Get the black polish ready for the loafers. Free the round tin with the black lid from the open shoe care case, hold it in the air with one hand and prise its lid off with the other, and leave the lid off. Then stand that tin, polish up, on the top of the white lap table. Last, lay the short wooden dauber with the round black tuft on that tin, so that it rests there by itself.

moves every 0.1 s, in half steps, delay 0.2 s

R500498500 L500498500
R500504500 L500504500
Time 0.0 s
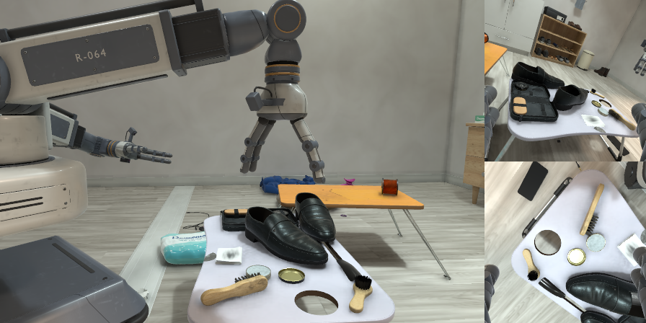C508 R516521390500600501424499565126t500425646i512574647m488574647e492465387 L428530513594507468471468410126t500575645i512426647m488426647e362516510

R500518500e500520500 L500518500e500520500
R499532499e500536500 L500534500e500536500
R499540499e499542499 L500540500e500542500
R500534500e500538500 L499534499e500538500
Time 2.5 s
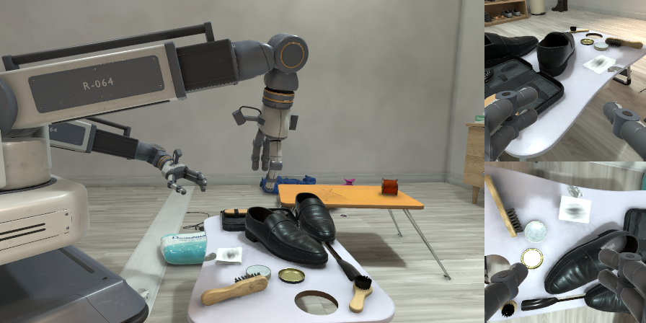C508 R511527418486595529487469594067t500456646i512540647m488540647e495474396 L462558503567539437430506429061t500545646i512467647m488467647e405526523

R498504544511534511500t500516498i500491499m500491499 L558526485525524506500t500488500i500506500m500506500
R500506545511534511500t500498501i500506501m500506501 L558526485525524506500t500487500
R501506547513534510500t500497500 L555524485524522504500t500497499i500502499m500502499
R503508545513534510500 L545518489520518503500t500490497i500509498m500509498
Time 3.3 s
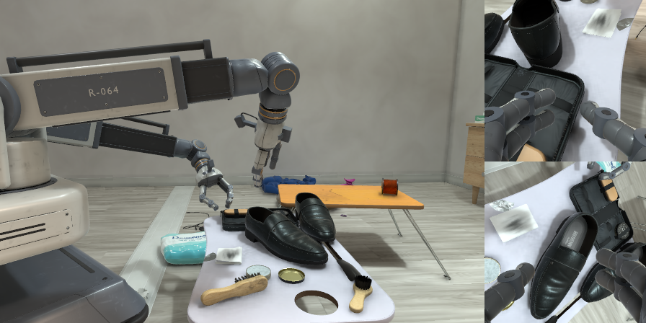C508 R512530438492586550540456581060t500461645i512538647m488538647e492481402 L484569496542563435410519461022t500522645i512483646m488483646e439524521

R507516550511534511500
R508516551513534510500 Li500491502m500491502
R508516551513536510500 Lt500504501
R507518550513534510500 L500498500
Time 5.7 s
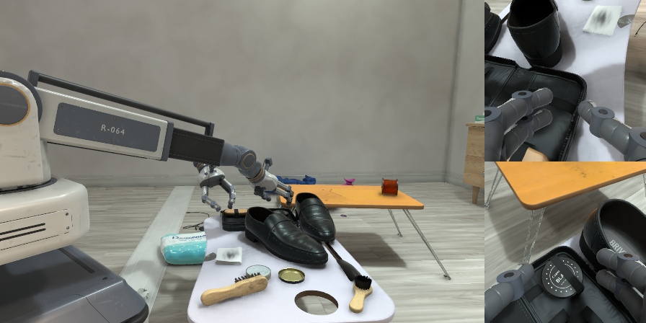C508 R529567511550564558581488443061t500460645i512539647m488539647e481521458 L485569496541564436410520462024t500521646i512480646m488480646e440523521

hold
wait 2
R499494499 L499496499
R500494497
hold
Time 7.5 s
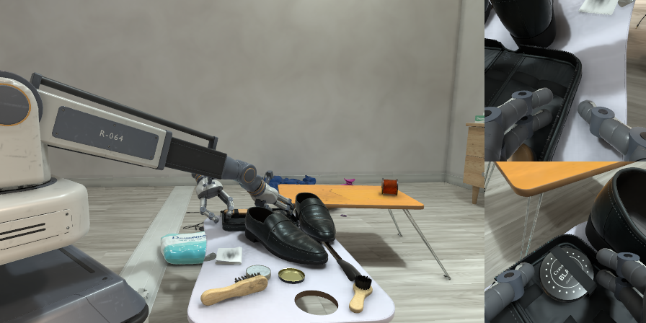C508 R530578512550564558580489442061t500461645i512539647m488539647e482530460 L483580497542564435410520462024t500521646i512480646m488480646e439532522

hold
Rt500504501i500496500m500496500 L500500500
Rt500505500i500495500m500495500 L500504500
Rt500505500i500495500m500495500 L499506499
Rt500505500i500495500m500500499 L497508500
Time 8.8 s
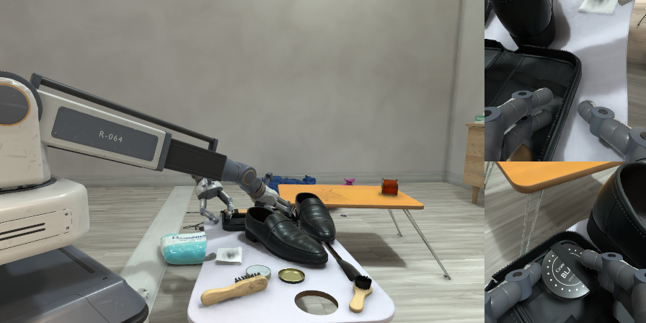C508 R530579512551564558580489442042t500469645i512521645m488537647e482532460 L483580497542564436410521462024t500521646i512480646m488480646e438533522

R501494499508496511500t500508498i500504501m500488498
R499494499506486509500t500506499i500505502m500489499
R494496500501474501500t500504499i500505501m500490499
R492498500499468499500
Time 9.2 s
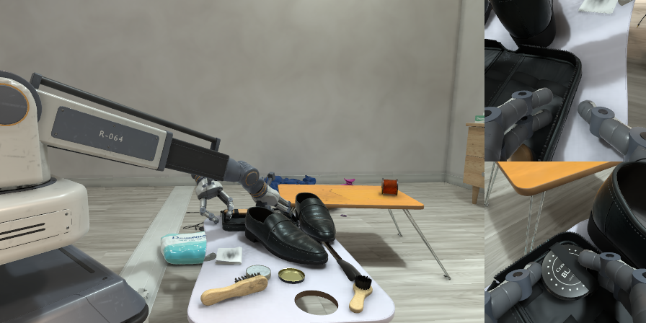C508 R530578512546564561582495443043t500469645i512521645m488537647e484531459 L483580497542564436410521462024t500521646i512480646m488480646e438533522

R492498500500468500500t500505499m500487498
R494498500500468500500t500509498i500498499m500485497 Lm500501502
R494498500500468500500t500512497i500496499m500483497
R496498499500468500500i500495499
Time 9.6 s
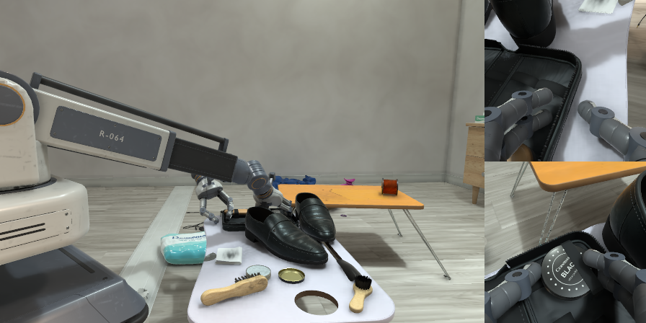C508 R528578512532564570593494463045t500469645i512525646m488537647e490531454 L483580497542564436410521462024t500521646i512480646m488480646e438533522

R494498497501468501500i500497499 Lm500500501
R496498499501468501500t500510498i500499500m500486498
R496498499499468501500t500508498i500502500m500487498
R496498499499474501500t500507499i500503501m500488499
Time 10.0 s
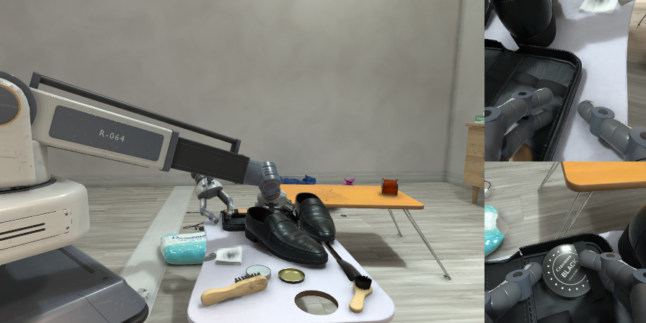C508 R526578512514564576599495486042t500470645i512521645m488537647e498532452 L483580497542564436410521462024t500521646i512480646m488480647e438533522

R496498499500480500500t500506499i500503501m500489499
R494498500500488500500
Rm500487498
Lm500499500
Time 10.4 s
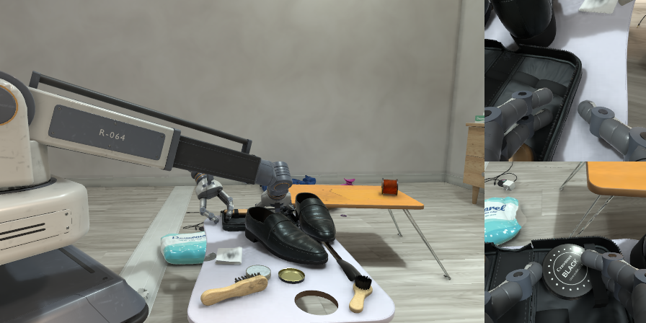C508 R525578512501564577600494504044t500470645i512523645m488538647e505532451 L483580497542564436410521462024t500521646i512480646m488480647e438533522

Rm500487498
R500500500t500504499m500490499
R501498501t500501500m500497500
R503496500t500499500i500501500m500501500
R506492497497504503500t500498500i500502500m500503500
R509486494496510504500t500497500i500504500m500504500
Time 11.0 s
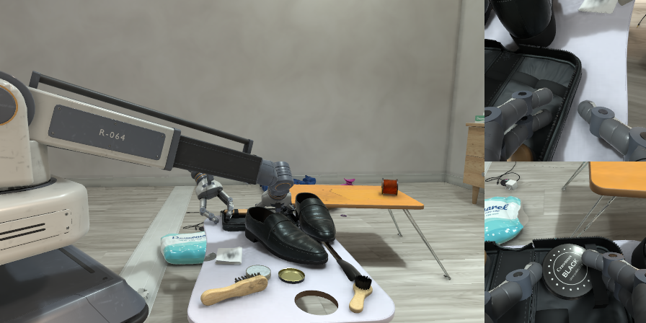C508 R525578512500564577600495505045t500469645i512524646m488538647e506532451 L483580497542564436410521462024t500521646i512480646m488480646e438533522

R507478493493518507500t500496500i500505500m500505500
R503472494493526510500t500495500i500510501m500505500
R494474494491530508500i500509501m500501500
R484480493491532508500m500497499 Lm500500501
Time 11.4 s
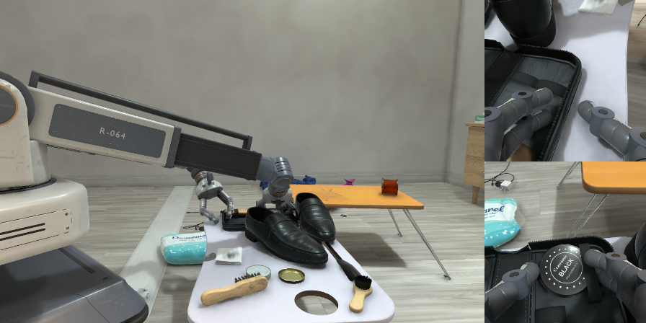C508 R527575511503567574600498498052t500465646i512527646m488542647e505528451 L483580497542564436410521462024t500521646i512480646m488480646e438533522

R480488491491534508500t500499500i500504500m500494499
R479496493491532508500i500502500m500494499
R480506494493528504500m500496500
R486514497494522503500
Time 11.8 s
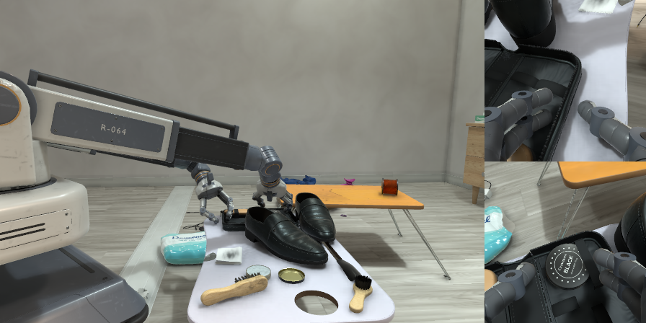C508 R524571509515572568596504474059t500462645i512536647m488541647e496522452 L483580497542564436410521462024t500521646i512480646m488480646e438533522

R491518506497518503500
R494516514499516501500
R496508518499514501500
R496502518499512501500
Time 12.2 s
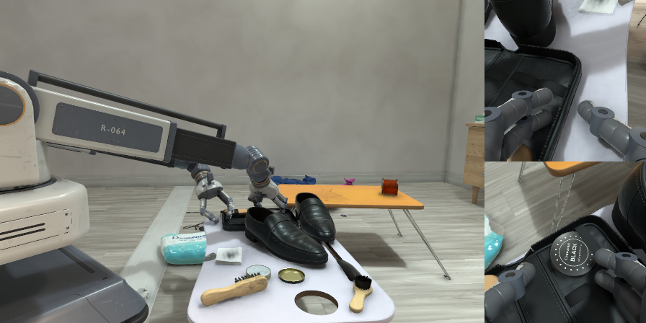C508 R522574509524575561590506457058t500462645i512537647m488537647e489523455 L483580497542564436410521462024t500521646i512480646m488480646e438533522

R487496513501508501500 Lm500500502
R480496503
R477496500503500503500
R477496500503498503500m500495500
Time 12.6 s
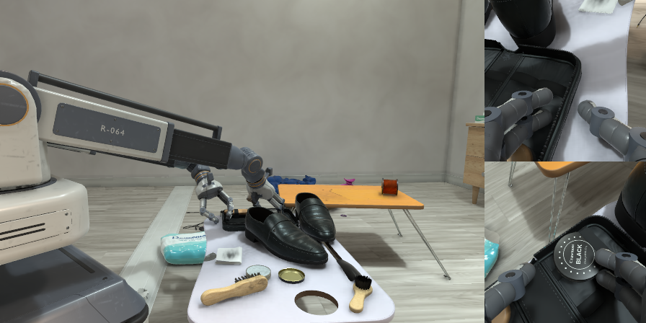C508 R520575512529576559586507449059t500462645i512537647m488539647e485523459 L483580497542564436410521462024t500521646i512480646m488480646e438533522

R475496500503498503500m500493499 Lm500500501
R476496501503498503500m500492499
R486496503m500491499
R496496501501500501500m500493500
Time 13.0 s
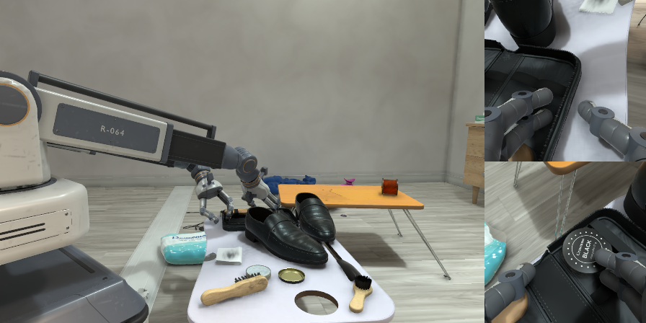C508 R515575511527575560586509449060t500462645i512537647m488542647e482523458 L483580497542564436410521462024t500521646i512480646m488480647e438533522

hold
Rm500494500
R501498501500498500500
R500496492 Lm500501500
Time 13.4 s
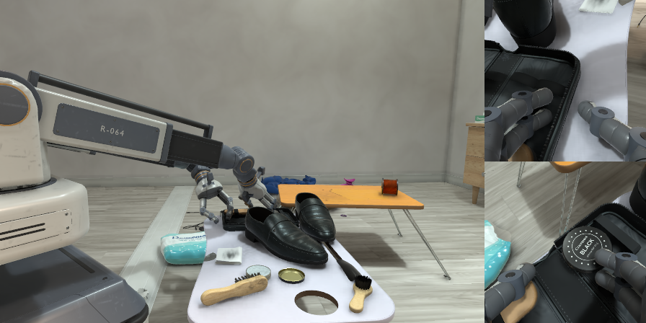C508 R513575511527575560585511449058t500462645i512537647m488537647e480523457 L483580497542564436410521462024t500521646i512480646m488480647e438533522

R503494483499498499500
R520496489497500494500m500499500
R535500499496500493500m500503500
R535506510496496496500m500504500 Lm500501500
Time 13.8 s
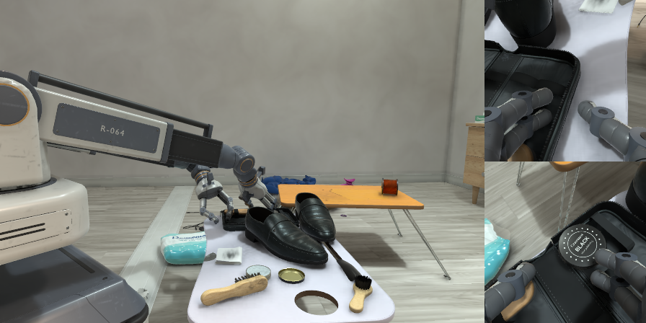C508 R514574509527575560586509450056t500462645i512537647m488532646e480522456 L483580497542564436410521462025t500521646i512480646m488480647e438533522

R527508518499494499500m500504500
R514504523500498500500 L499508499
R500500520500504500500
R489498508501506501500
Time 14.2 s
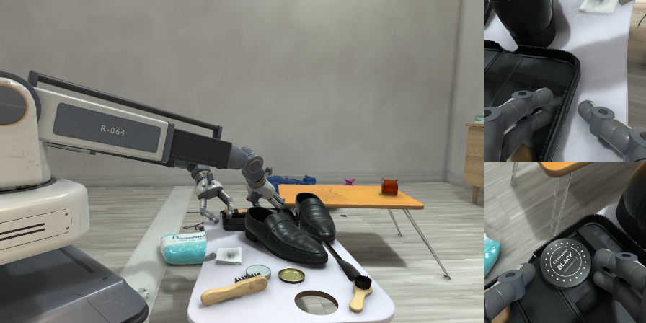C508 R521576512528576559587506451057t500462645i512537647m488536646e486523459 L483580497542564436410521462025t500521646i512480646m488479646e438533522

R482496499503502503500
R477496494503500503500
R477496494503500503500m500497500
R477494494503500503500
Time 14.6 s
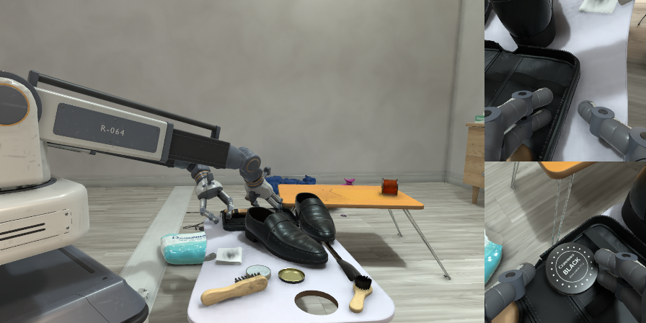C508 R519575513528575559586508449059t500462645i512537647m488539646e485523460 L483580497542564436410521462025t500521646i512480646m488479646e438533522

R479494496503500503500m500496500 Lm500502501
Rm500495500
hold
Rm500495500
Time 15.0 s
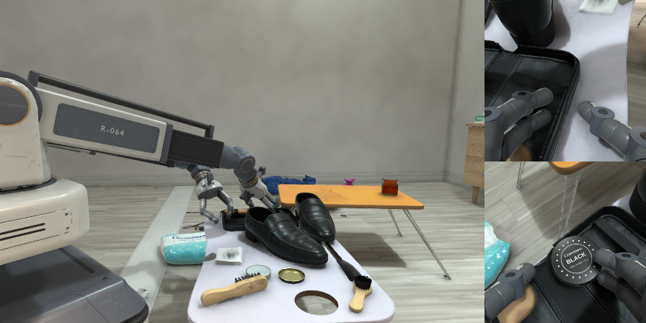C508 R514574512527575561585510449059t500462645i512537647m488539646e481523458 L483580497542564436410521462025t500521646i512480646m488479647e438533522

Rm500494500
R500498500t500498500i500502500m500496500 Lt500504500i500496500m500498500
R500492489m500497500 Lt500513500i500487500m500488500
R500482480i500502500 Lt500520500i500480500m500476500
R501458484m500500501 Lt500517500i500482500m500472500
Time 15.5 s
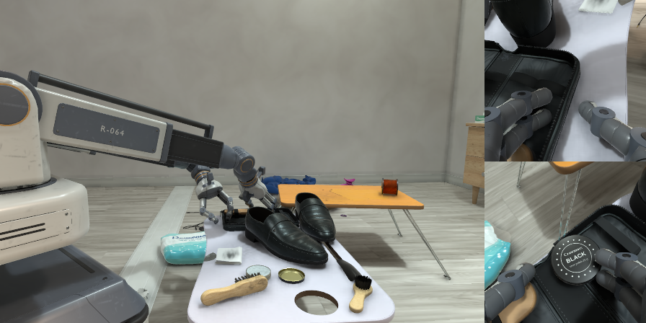C508 R514574512527575561585511449059t500461645i512537647m488538647e481523458 L483580497542564436410521462028t500523646i512478646m488479646e438533522

R503440494497496500500m500502500 L500502500t500515500
R503460506487488501500m500503500 L499486499t500516501m500491499
R501494516477480500500 L497464500t500515500
R503508520472476500500 L496434504499498493500t500506500m500503500
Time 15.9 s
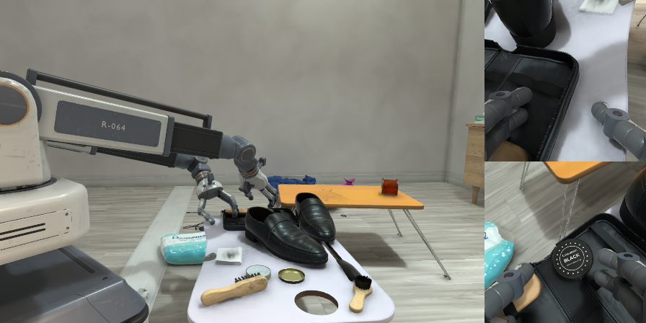C508 R514566509525576560587510451061t500460645i512538647m488537647e481516455 L483580497542564435410520461064t500537645i512459647m488453646e439533522

R504508518470474498500 L489410511496498487500t500498500m500505500
R506508514470474498500 L482400518493498482500
R506504511470476501500 L479400524490496476500t500496500
R507500510469478503500 L476402530487496470500
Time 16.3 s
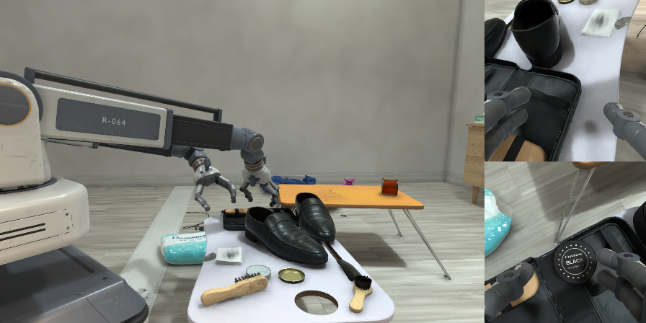C508 R515568513516587546594501467061t500460645i512539647m488539647e487512465 L482565499546560435412524460072t500546645i512458646m488456646e435523523

R508496509467478501500 L474404531486496469500
R510492507469478500500 L473410532485496467500
R511488506470478501500 L472416531486496466500
R510488504475482503500 L473422532486496466500
